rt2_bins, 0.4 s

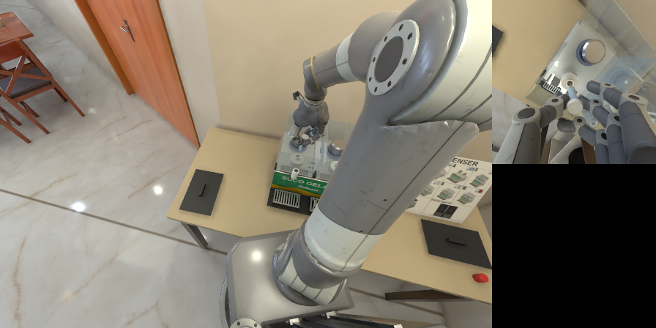R 488 -150 343, 2 -10 -100, 21 -97 10, 11, tips 0 -18 176, 30 31 178, 0 15 177, -30 -16 152. Base. Camera 11 146 922, 56 -8 -82, -15 -99 0

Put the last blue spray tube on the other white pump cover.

0 128 129 105 127 127 128 255 128 128 128 128 128 128 128 128 128 128 128 128 128 128 128
